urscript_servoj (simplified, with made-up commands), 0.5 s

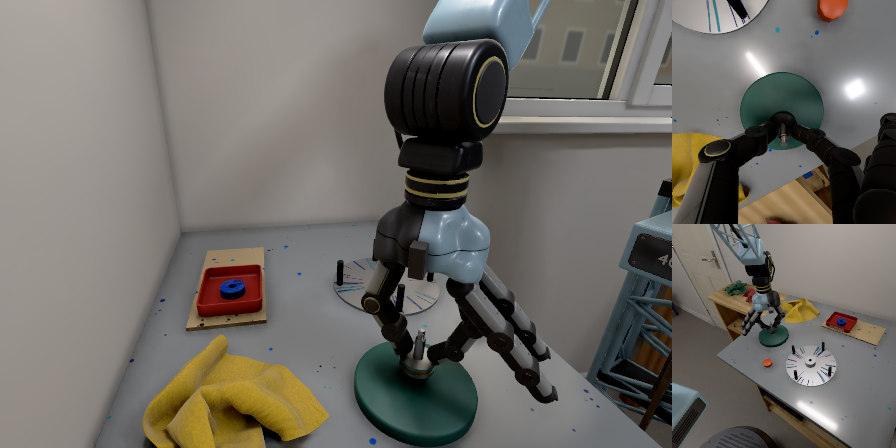R joints 53 32 45 120 -32 42 -112, 577 -146 75, -2 3 -100, -57 82 4, 16, tips 0 -21 175, 30 122 159, 0 19 177, -30 124 158. Torso joints 491. Camera 836 87 361, -47 -79 -38, -87 50 3
servoj([0.9260, 0.5655, 0.7810, 2.1005, -0.5542, 0.7304, -1.9596])
rq_move(228)
set_thumb([0.000, -0.021, 0.175])
set_index([0.030, 0.122, 0.159])
set_middle([0.000, 0.019, 0.177])
set_ring([-0.030, 0.124, 0.158])
set_torso([0.491])

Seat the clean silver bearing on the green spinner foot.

servoj([0.9380, 0.5526, 0.7938, 2.1013, -0.5385, 0.7435, -1.9706])
rq_move(230)
set_middle([0.000, 0.019, 0.176])
set_ring([-0.030, 0.123, 0.158])
set_torso([0.489])
